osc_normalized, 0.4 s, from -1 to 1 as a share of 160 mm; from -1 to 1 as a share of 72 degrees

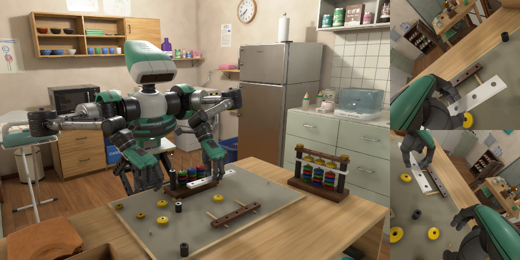R 548 -259 148, 0 1 -100, 86 50 1, 46, tips 15 16 124, 23 77 125, 7 77 126, -10 41 66, -21 39 59. L 575 -17 116, 0 -1 -100, -100 0 0, 21, tips 15 -29 124, 24 -65 125, 7 -66 125, -10 -40 59, -21 -40 53. Base. Camera 1298 -607 557, -78 56 -27, 59 81 -2

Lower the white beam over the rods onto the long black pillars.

[0.000, 0.000, 0.000, 0.000, 0.000, 0.000, 0.05, 0.000, 0.000, 0.000, 0.000, 0.000, 0.000, 0.000, 0.000, 0.000, 0.000, 0.000, 0.000, 0.000, 0.000, 0.000, -0.421, 0.007, 0.352, 0.000, 0.000, 0.000, 0.86, 0.000, 0.000, 0.000, 0.000, 0.000, 0.000, 0.000, 0.000, 0.000, 0.001, -0.004, -0.008, -0.002, -0.005, -0.009, 0.000, 0.000, 0.000]
